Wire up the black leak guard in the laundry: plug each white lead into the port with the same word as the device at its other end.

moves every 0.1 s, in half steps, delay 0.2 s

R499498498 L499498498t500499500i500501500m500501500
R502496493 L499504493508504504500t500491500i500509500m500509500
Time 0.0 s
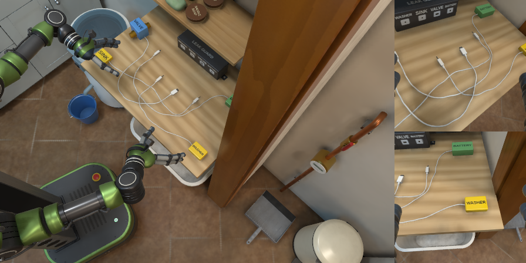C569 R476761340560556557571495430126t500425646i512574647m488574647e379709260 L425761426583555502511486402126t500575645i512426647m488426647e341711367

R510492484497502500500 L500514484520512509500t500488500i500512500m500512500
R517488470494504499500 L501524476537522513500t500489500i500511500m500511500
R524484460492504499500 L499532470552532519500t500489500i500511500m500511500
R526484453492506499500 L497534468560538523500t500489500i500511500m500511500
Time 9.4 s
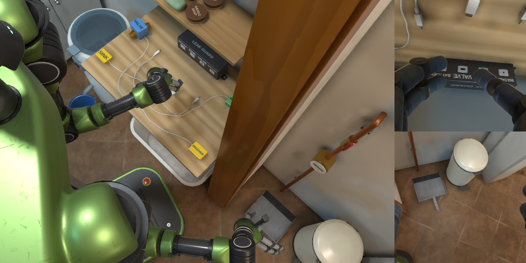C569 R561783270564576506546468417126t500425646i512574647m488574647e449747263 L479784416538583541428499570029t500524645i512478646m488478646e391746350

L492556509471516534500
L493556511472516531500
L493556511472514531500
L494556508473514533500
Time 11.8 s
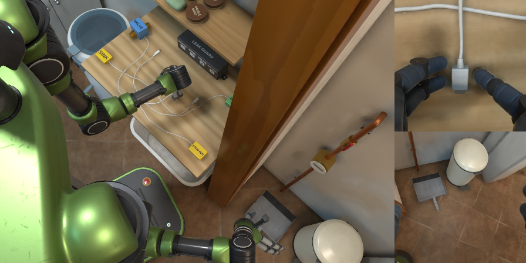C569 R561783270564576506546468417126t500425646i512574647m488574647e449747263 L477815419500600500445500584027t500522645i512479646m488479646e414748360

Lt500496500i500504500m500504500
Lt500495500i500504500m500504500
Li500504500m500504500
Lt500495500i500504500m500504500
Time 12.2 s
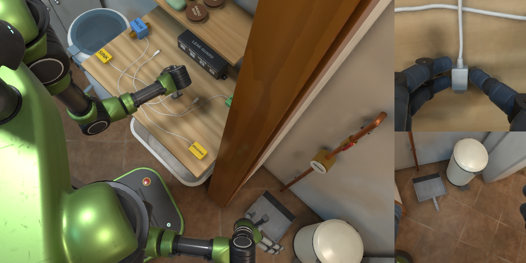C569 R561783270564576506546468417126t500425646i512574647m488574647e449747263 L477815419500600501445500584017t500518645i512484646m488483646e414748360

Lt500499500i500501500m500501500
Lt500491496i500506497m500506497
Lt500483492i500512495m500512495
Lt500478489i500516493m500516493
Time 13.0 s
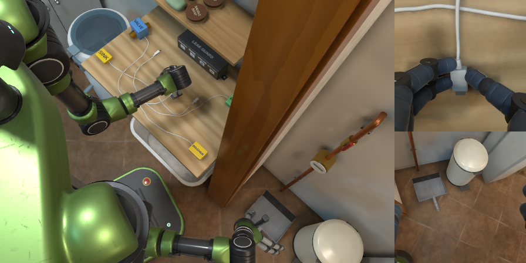C569 R561783270564576506546468417126t500425646i512574647m488574647e449747263 L477815419500600500445500584010t500514644i512488645m488486646e414748360

L500468500
L501468502
L503470503
L503480503
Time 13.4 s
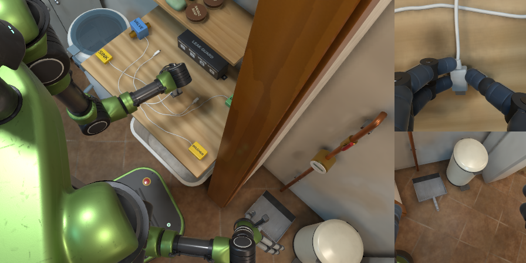C569 R561783270564576506546468417126t500425646i512574647m488574647e449747263 L477810420500600500445500584010t500514644i512488645m488485646e414748359

hold
hold
hold
L522488526499498498500
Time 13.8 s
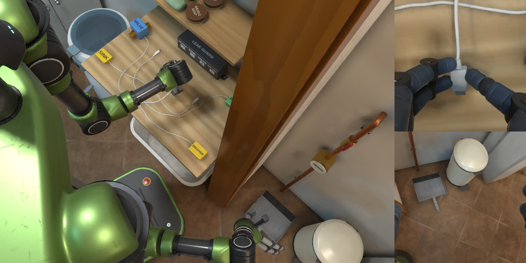C569 R561783270564577506546468417126t500425646i512574647m488574647e449747263 L478807420500600500445500584010t500514644i512488645m488485646e414748360

L545480554495496497500
L565482579493496495500
L569492586493494495500
L566500583495496494500t500486494i500510496m500512495
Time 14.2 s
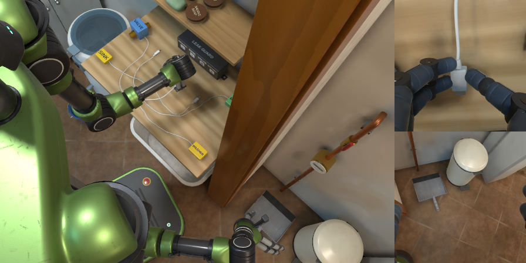C569 R561783270564576506546468417126t500425646i512574647m488574647e449747263 L483805426501600499444502583010t500514644i512488645m488485646e418747363

L560504572495496494500t500484492i500512495m500514494
L550506557t500482492i500513495m500516494
L543506545497498497500t500481491i500514494m500516493
L534504534
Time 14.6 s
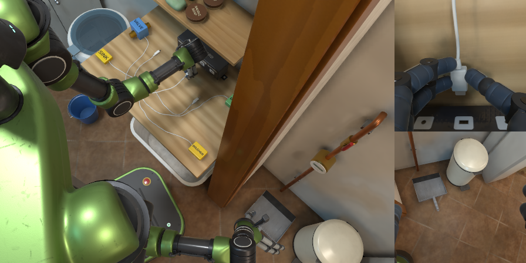C569 R562783270564577506546468417126t500425646i512574647m488574647e449747263 L495806440504600495442507581010t500513644i512488645m488485646e433744375

L525504526
L514502514t500484493i500512495m500515494
Lt500488495i500509497m500512496
hold
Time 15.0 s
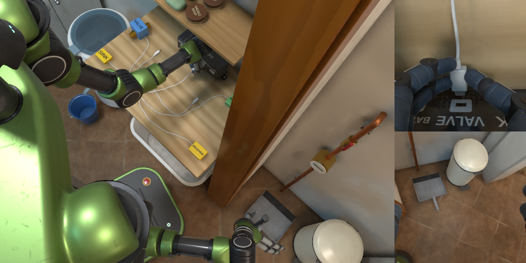C569 R561783270564576506546468417126t500425646i512574647m488574647e449747263 L501807446505600494442508581009t500513644i512488646m488485646e440740381

hold
L504498505497498500500i500510496
L509500511495498497500
L511498514
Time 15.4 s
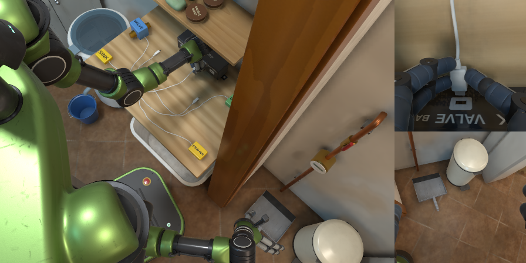C569 R561783270564576506546468417126t500425646i512574647m488574647e449747263 L501807446505600494442508581010t500513644i512487646m488485647e441739382

L509500511497500500500
L509498508
L508498506
L508498506
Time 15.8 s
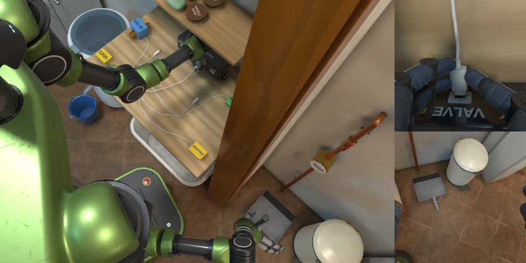C569 R561783270564577506546468417126t500425646i512574647m488574647e449747263 L503807448506599491441511580010t500513644i512487646m488485647e444737385

L508498509
L509498511t500485493i500512495m500514494
L512498511t500484492i500513494m500516493
L514498514t500482491i500515493m500517492
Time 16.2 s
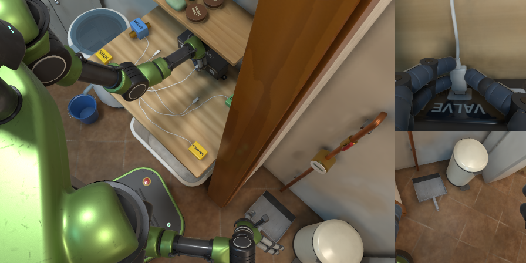C569 R561783270564576506546468417126t500425646i512574647m488574647e449747263 L504807449505599491441511580010t500513644i512487646m488485647e445736386

L514496514m500517493
L514496514
L508498509i500515494
L501496502
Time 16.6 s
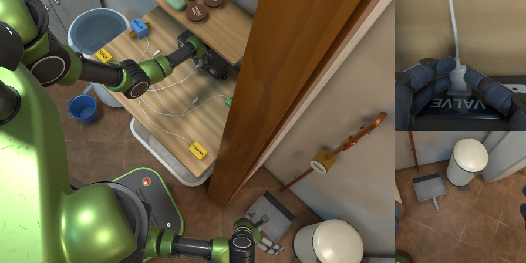C569 R561783270564576507546468417126t500425646i512574647m488574647e449747263 L505807450505599491441511580009t500512643i512487646m488485646e447735388

L495496497
L493496495
hold
L496496495t500488495i500511496m500513495
